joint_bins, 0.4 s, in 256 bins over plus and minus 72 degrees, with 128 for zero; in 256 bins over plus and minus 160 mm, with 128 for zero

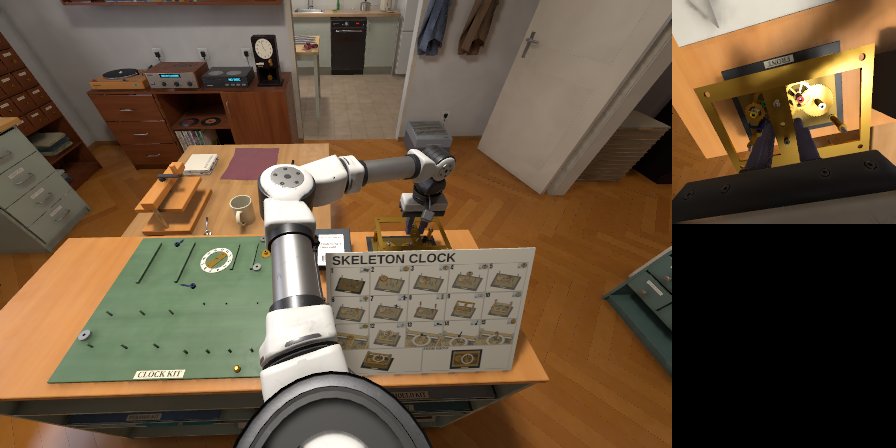R joints -17 96 98 86 83 82 112, 760 -247 118, 0 0 -100, 0 100 0, 28. Torso joints 670. Base. Camera 251 -2 663, 70 -2 -71, -3 -100 0

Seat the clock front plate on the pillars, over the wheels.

128 127 129 128 129 127 128 0 128 128 128 128
